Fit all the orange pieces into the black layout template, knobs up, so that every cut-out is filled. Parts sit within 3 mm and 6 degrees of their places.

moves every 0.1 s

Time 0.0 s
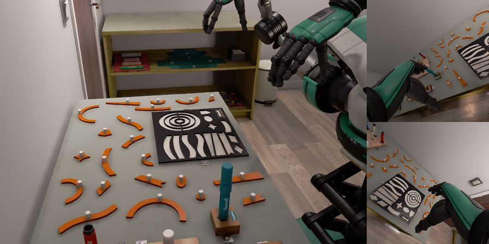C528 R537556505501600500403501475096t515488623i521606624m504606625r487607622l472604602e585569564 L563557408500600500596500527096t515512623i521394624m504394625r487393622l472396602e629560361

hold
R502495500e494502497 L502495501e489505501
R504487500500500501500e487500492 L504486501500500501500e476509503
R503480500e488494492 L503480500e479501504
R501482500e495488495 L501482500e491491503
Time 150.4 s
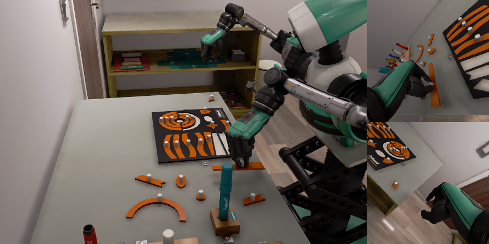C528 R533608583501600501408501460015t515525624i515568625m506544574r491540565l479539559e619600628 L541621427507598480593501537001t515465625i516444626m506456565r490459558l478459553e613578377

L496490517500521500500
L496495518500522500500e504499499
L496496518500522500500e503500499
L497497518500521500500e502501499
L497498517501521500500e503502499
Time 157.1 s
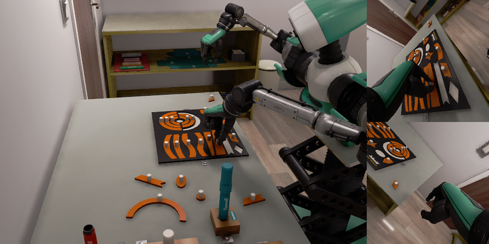C528 R533608583501600501408501460015t515525624i515568625m506544574r491540565l479539559e619600628 L530629463484598494537500407001t515466625i516444626m506456565r490458558l479459552e600582381

L500497500
hold
hold
hold
L500499500499500500500
L499500501498501500500
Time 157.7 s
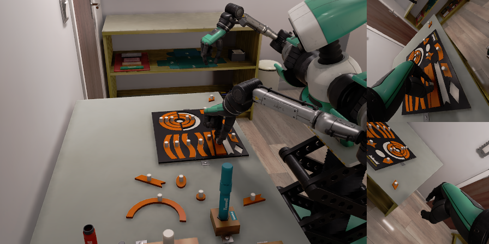C528 R533608583501600501408501460015t515525624i515568625m506544574r491540565l479539559e619600628 L530628463484598493537500407001t515466625i516444626m506456565r490458558l479459552e600581381

L499502501498501500500
L500503500
L500503500
hold
L500501500
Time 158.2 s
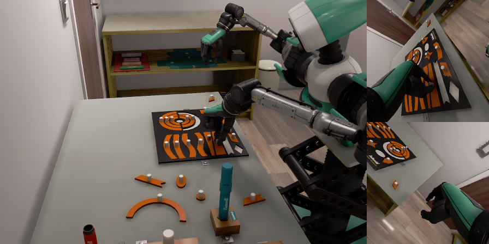C528 R533608583501600501408501460015t515525624i515568625m506544574r491540565l479539559e619600628 L530629463484598491536498407001t516466625i516445626m506456565r490458558l479459552e599581381

hold
hold
hold
L500499500t500495499i501504499
L500498500t501500500i500501500
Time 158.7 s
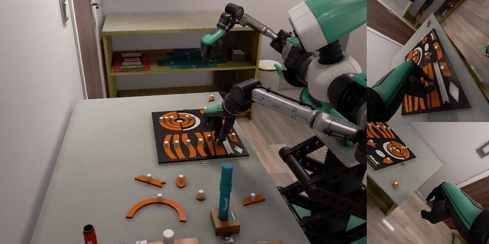C528 R533608583501600501408501460015t515525624i515568625m506544574r491540565l479539559e619600628 L530629463484598491536498407002t515466625i516444626m506456565r490458558l479459552e600581381

Lt500501500i500499500
Lt500502500i500499500
Lt500502500i500498500
Lt500502500i499497500
Lt500506499i499491499m500501503r500501502l500501502
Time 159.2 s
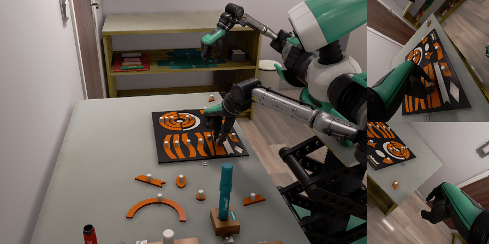C528 R533608583501600501408501460015t515525624i515568625m506544574r491540565l479539559e619600628 L530629463484598492536498407006t515469625i516441626m506456565r490458558l479459553e600581381

Lt500508499i499489499m500502504r500502503l501502503
Lt500505499m500502504r500503504l501503503
Li500496500m500501504r500502503l501502503
L500499500i500499500m500500502r500500502l500500502
L499492499m500500502r500500502l500500502
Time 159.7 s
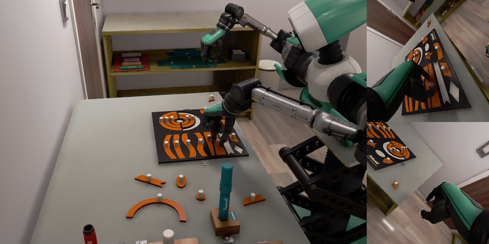C528 R533608583501600501408501460015t515525624i515568625m506544574r491540565l479539559e619600628 L530629463484598492536498407016t515475624i515431626m506458571r490460563l479462557e600581381

L497483498500499499500m500500502r500500502
L486480488500493498500t500499500r500500502l500500502
L471484475501487497500m500499502e499494502
L459490464502482497500r500499501l500499501e498496502
L454495460503480497500r500499501e494497504
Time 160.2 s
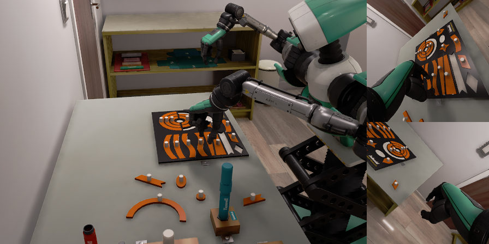C528 R533608583501600501408501460015t515525624i515568625m506544574r491540565l479539559e619600628 L518621452489599491553498415015t515474624i515431626m506457573r490460565l479461559e599579382

L454499459503479497500m500499501e490501505
L453500459503479497500e488500507
L453500459503479497500e486499508
L453499459504479498500e484499511
L455500460504480498500
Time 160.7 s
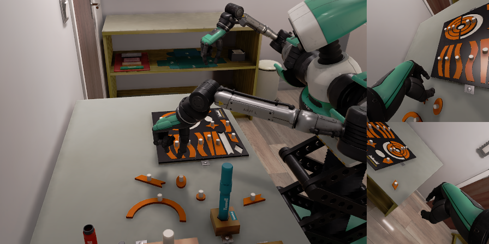C528 R533608583500600501408501460015t515525624i515568625m506544574r491540565l479539559e619600628 L495621432497600496579499439016t515474624i515431626m506457574r490460566l479461559e592579386

L459502463503481499500
L467505470502485499500
L476507479501489500500
L487507488501494500500
L494505495
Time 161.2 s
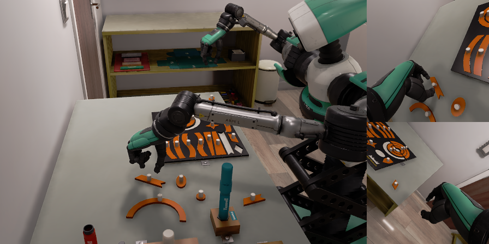C528 R533608583501600501408501460015t515525624i515568625m506544574r491540565l479539559e619600628 L482624420500600499590500456016t515474624i515431626m506457574r490460566l479461559e585581391

L499503499
L500503501
hold
L500501500
hold
hold
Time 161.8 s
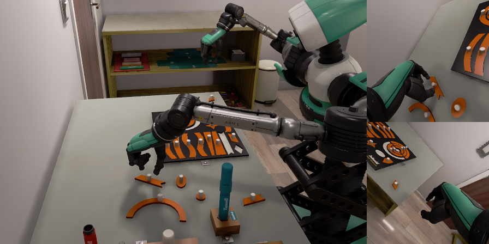C528 R533608583501600501408501460015t515525624i515568625m506544574r491540565l479539559e619600628 L482625420500600499590500456016t515474624i515431626m506457574r490460566l479461559e585581391

L499507500t500497500i500505500
L499514501t500496500i500506500
L499516501i500506500e499502500
L500511501t499497500i500506500
Lt499497500i500506500
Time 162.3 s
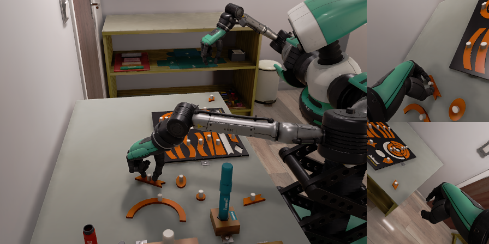C528 R533608583501600501408501460015t515525624i515568625m506544574r491540565l479539559e619600628 L481631421500600499590500456007t515470624i515439626m506457574r490460566l479461559e584582391

Lt500497501i501506500
Lt500497501i501506500
L500500500t500496500i501506500
Lt500496500
Lt501494498i501506498
